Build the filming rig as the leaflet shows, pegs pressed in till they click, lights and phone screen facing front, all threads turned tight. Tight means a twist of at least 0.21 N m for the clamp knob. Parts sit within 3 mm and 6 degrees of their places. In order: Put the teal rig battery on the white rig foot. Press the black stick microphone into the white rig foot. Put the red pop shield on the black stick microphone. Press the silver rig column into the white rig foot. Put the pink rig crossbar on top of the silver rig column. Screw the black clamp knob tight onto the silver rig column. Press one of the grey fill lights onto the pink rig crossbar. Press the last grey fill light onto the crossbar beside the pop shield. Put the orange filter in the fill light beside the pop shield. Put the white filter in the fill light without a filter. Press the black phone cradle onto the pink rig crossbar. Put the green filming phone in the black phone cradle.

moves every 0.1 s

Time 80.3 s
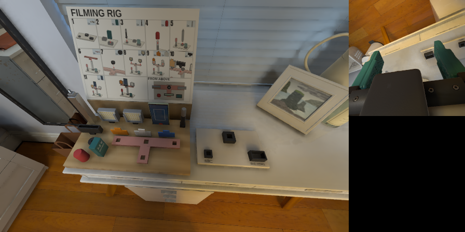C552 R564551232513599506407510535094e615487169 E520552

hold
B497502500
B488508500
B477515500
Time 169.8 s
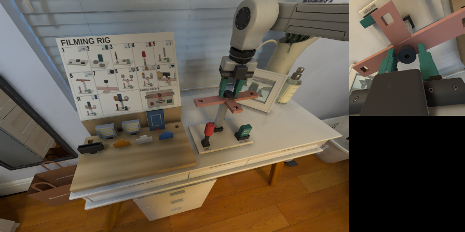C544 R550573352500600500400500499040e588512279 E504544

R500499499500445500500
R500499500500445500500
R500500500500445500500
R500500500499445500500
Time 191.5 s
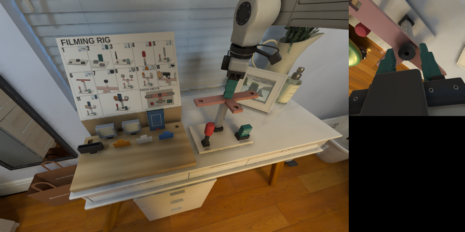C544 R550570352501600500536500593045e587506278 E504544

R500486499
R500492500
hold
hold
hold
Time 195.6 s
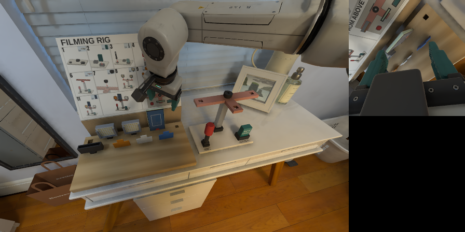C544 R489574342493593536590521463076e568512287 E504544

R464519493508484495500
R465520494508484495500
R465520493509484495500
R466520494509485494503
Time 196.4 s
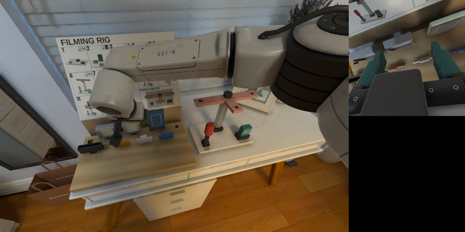C544 R463590338489585552599508508083e545517290 E504544

R486511501506490495500
R493509503504493497500
hold
R499501500501499499500
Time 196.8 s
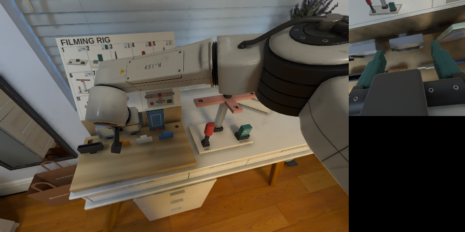C544 R457594339487581558598500521083e541519290 E504544

hold
hold
R500506504
R498514508
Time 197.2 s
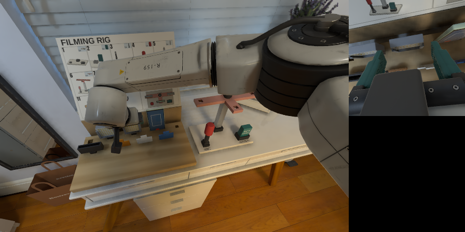C544 R457595339488581558598500521083e540519290 E504544

R497520511
R497520512
R498517511
R498513509
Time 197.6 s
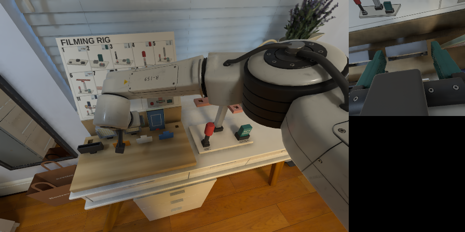C544 R456603344488581558598500521083e538525291 E504544

R499507505
hold
hold
R500499500500499500474
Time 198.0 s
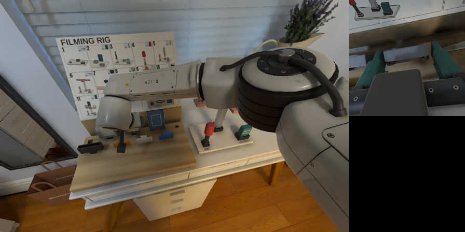C544 R456605345488581558598500521083e537527291 E504544

hold
R500499500500500500500
hold
hold
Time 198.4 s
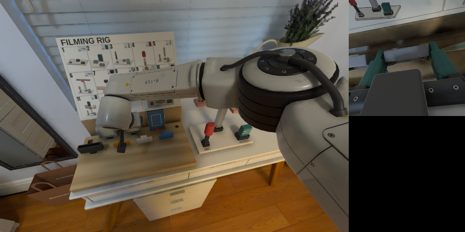C544 R456605346488581558598500522072e537527291 E504544

hold
hold
hold
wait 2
R500492500
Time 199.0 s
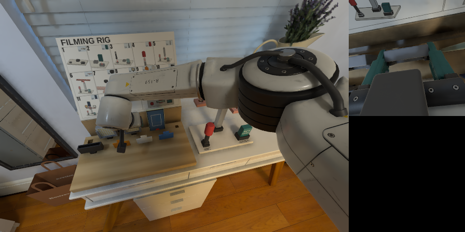C544 R456605345488581558598500522070e537527291 E504544

R500483500
R500470500
R501460499
R504451499
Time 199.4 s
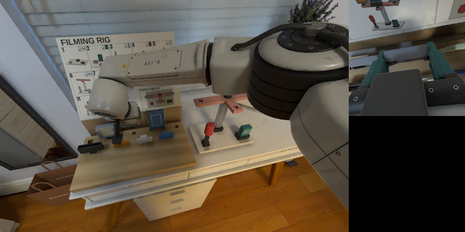C544 R456591345487581558598500522070e539520290 E504544

R509449499
R521452499
R533456499
R542462498
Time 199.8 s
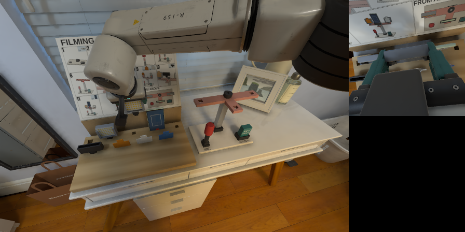C544 R466572345487581558598500522070e549508288 E504544

R546467497
R549472497
R550474498e551495488
R552476498e552500486
